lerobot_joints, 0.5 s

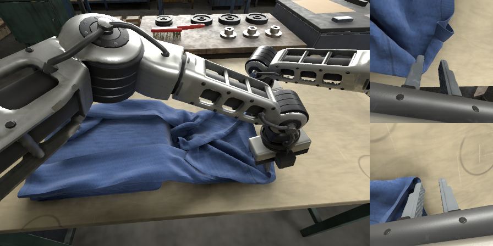R joints 86 35 -103 82 -109 81 46, 537 -244 837, 15 -28 -95, 8 -95 29, 27. L joints 92 -21 -112 73 -82 52 100, 336 -231 841, 1 -29 -96, 13 -95 29, 26. Torso joints 385. Base. Head 0 49. Camera 118 0 1256, 66 0 -75, 0 -100 0
{"right_j1.pos": 85.8, "right_j2.pos": 34.7, "right_j3.pos": -103.5, "right_j4.pos": 81.8, "right_j5.pos": -108.9, "right_j6.pos": 80.7, "right_j7.pos": 45.7, "right_grip.pos": 24, "left_j1.pos": 92.3, "left_j2.pos": -20.7, "left_j3.pos": -112.2, "left_j4.pos": 73.2, "left_j5.pos": -82.5, "left_j6.pos": 51.8, "left_j7.pos": 100.1, "left_grip.pos": 24, "t1.pos": 385.3, "forward.pos": 0.0, "left.pos": 0.0, "turn_left.pos": 0.0, "pan.pos": 0.0, "tilt.pos": 48.7}

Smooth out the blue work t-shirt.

{"right_j1.pos": 88.7, "right_j2.pos": 35.6, "right_j3.pos": -102.1, "right_j4.pos": 83.6, "right_j5.pos": -107.2, "right_j6.pos": 84.0, "right_j7.pos": 45.2, "right_grip.pos": 27, "left_j1.pos": 96.7, "left_j2.pos": -18.9, "left_j3.pos": -108.4, "left_j4.pos": 76.2, "left_j5.pos": -80.2, "left_j6.pos": 55.1, "left_j7.pos": 100.5, "left_grip.pos": 28, "t1.pos": 385.3, "forward.pos": 0.0, "left.pos": 0.0, "turn_left.pos": 0.0, "pan.pos": 0.0, "tilt.pos": 48.7}
